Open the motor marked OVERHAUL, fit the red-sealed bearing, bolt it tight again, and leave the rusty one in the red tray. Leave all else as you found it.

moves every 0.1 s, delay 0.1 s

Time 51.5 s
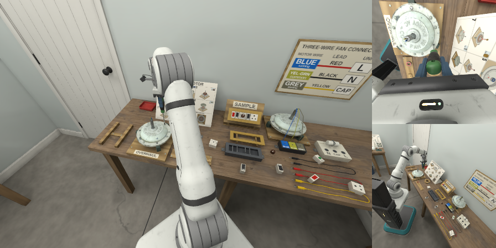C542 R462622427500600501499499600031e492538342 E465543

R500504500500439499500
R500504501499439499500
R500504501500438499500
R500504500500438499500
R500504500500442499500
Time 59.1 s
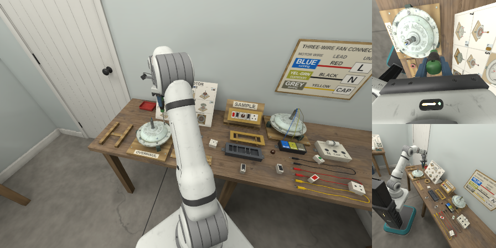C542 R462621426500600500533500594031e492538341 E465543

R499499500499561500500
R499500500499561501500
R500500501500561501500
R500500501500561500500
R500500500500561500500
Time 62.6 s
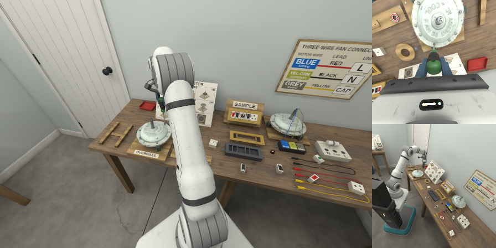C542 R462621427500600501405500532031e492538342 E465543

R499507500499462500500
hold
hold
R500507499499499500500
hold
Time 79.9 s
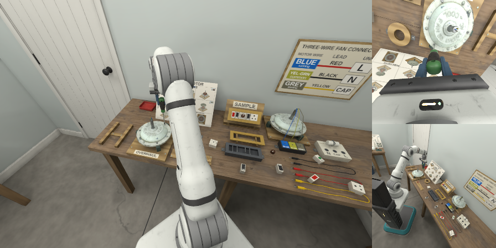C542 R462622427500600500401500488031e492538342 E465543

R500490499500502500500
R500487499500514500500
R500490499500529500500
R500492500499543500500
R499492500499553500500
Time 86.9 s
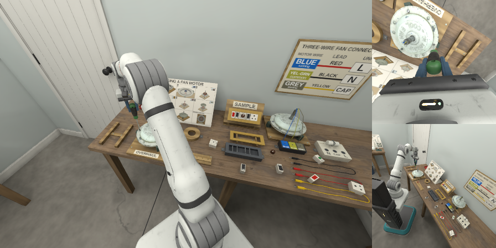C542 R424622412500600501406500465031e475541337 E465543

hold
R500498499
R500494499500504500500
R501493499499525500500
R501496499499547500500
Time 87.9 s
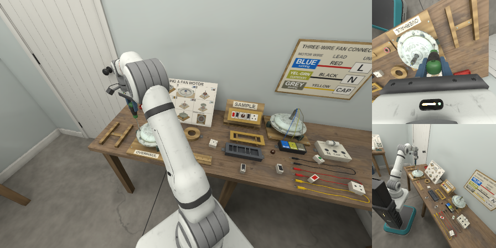C542 R425621412500600500420500560031e475541337 E465543

R500499499499561501500
R500499499499561501500
R500499499500561500500
R500500499500561500500
R499500499499561500500
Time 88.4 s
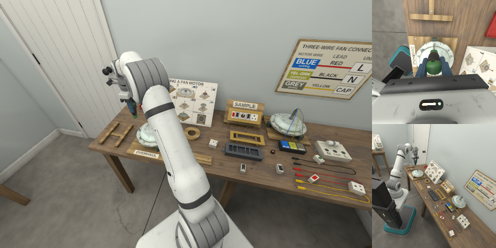C542 R425621411500600500509500600031e476540336 E465543

R500500500499561500500
R499499500500561500500
R499499500500561500500
R499499500500561501500
R500500501500561501500
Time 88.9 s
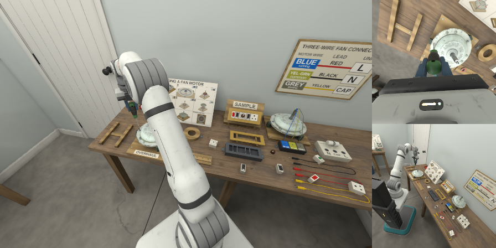C542 R424621411501600500593500536031e475541336 E465543

R500500500500561501500
R500500500499561500500
R500499500499561500500
R500499501500562500500
R500499501500558500500
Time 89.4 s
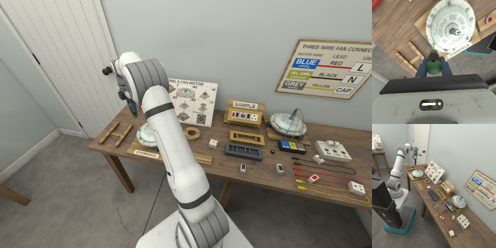C542 R424621411500600499565499424031e475541337 E465543

R500499500500536500500
R500500500500513500500
hold
hold
R500501501
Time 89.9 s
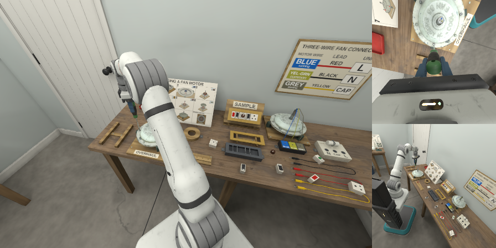C542 R424621412500600500515500401031e475541337 E465543

R501502502
R501505501500501500500
R500507500500497500500
R500506499500475500500
R500504499501452500500
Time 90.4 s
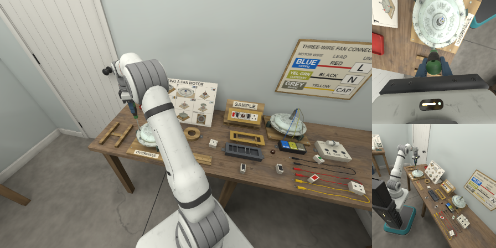C542 R424622412500600500516500401031e475542338 E465543

R500504499500441500500
R500504500500439500500
R500504500500438500500
R500504499500438500500
R500504499500438500500
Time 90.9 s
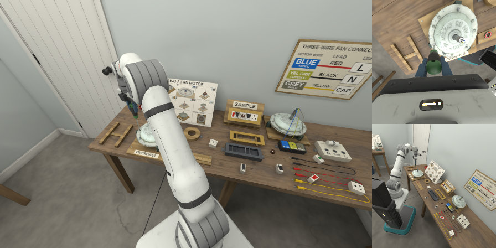C542 R424622412500600500592500460031e475541337 E465543

R500504499500438500500
R500504500500438500500
R500504500500438500500
R500504500500438500500
R500504500500438500500
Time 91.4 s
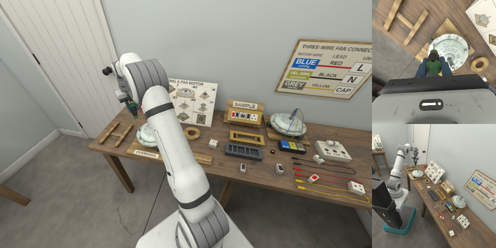C542 R425622412500600500575500566031e475541337 E465543

R500504500500438500500
R500504500500438500500
R500504500500438500500
R500504500500438500500
R500504501500439499500
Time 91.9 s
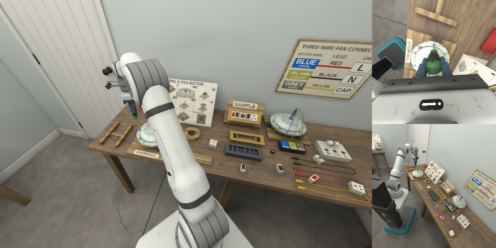C542 R425622412500600501473499596031e475541337 E465543

R500504501500439499500
R500504501500438499500
R500504501500438500500
R500504500500438500500
R500504500500442499500
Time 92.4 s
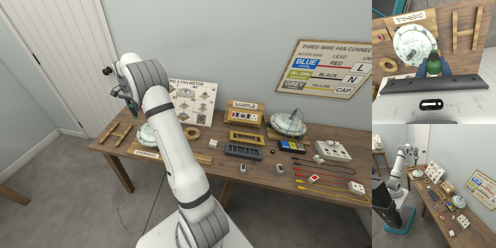C542 R425622413500600500402500518031e475541337 E465543

R500504500500463499500
R500504500500486500500
R500504500500497500500
R500504500
R500503500
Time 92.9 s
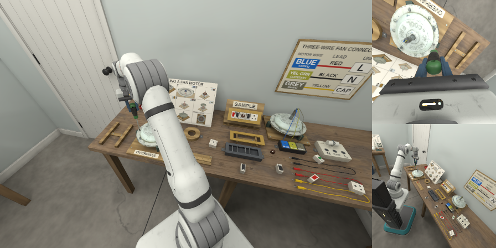C542 R424622413500600500407500464031e475541337 E465543

R500499500
R500494500500504500500
R501494500500525500500
R501496499500547500500
R501499499500559500500
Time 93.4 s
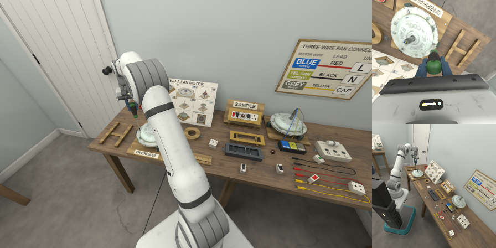C542 R425621412500600500405500469031e475541337 E465543

R500500499500561500500
R501500499499561500500
R501500499499561500500
R500500500500561500500
R500499499500561500500
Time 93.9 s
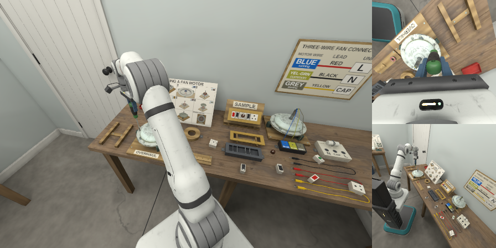C542 R425621412500600500428500569031e475541337 E465543

R500499499500561500500
R500500499500561501500
R499500499499561501500
R499500499499561500500
R500500500499561500500
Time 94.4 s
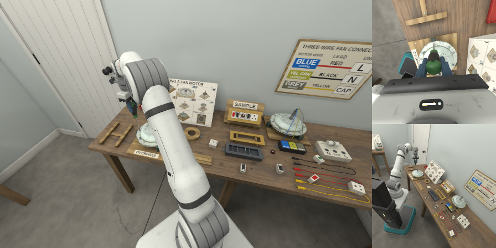C542 R425621412500600500541500591031e476540336 E465543

R499500500500561500500
R500499500500561500500
R499499500500561500500
R499500501500561501500
R500500500500561501500
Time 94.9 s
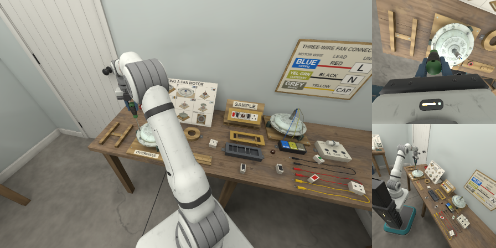C542 R424621412501600500600499503031e475541337 E465543

R500500500500561500500
R500499500500562500500
R500500501500562501500
R501500501500557501500
R501504500499536500500
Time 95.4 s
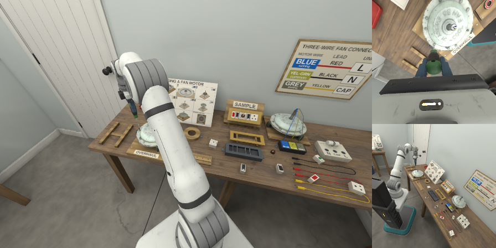C542 R424621412500600500545500411031e475541337 E465543

R500507500500509500500
R500506500500477500500
R500505500501453500500
R499505500501441500500
R499504499501438500500
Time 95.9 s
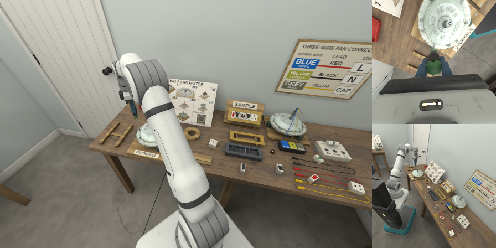C542 R424622412500600500538500407031e475541338 E465543

R500504500500438500500
R500504500500438500500
R500504500500437500500
R500504499501437500500
R500504499501438500500
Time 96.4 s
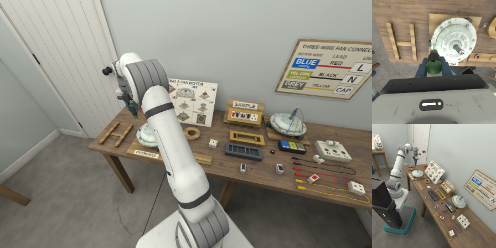C542 R424622412500600500600500504031e475541337 E465543

R500504500500438500500
R500504501500438500500
R500504500500438500500
R500504500500437500500
R500504500500437500500
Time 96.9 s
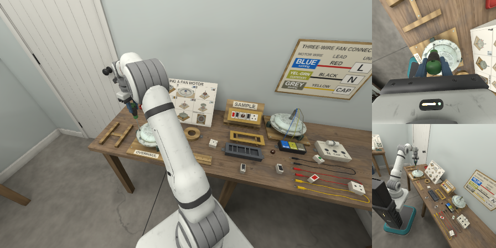C542 R425622412500600500540500592031e475541337 E465543

R500504501500438499500
R500504500500438500500
R500504501500438499500
R499504501500438499500
R499504501500438499500
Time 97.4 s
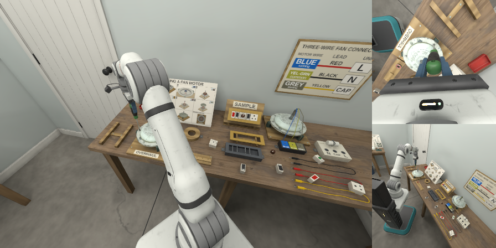C542 R425622412500600501443499582031e475541337 E465543

R500504500500437500500
R500504500500437500500
R500504500500442500500
R499504500500463499500
R500504500500485500500
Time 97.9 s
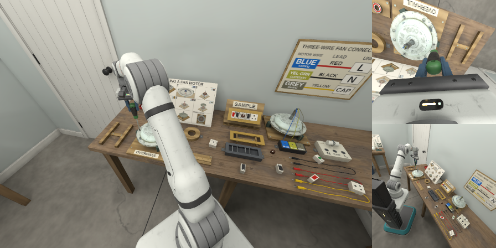C542 R425622413500600500403500476031e475541337 E465543

hold
hold
R500499500
R500494500500504499500
R500493500500524500500
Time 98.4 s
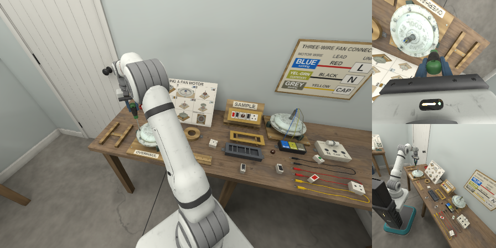C542 R425622412499600500407500463031e475541337 E465543

R500496499500547500500
R501500500499559500500
R501500500499561500500
R501499499500561500500
R500499498500561500500
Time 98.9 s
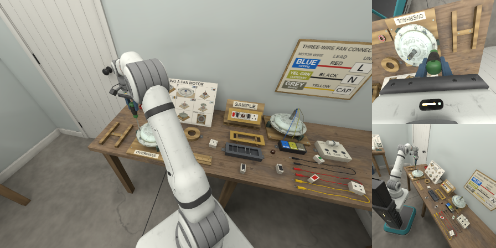C542 R425621412500600500409500541031e476541337 E465543

R500500499500561500500
R500501499499561500500
R500500499499561501500
R499499499500561500500
R500499500500561500500
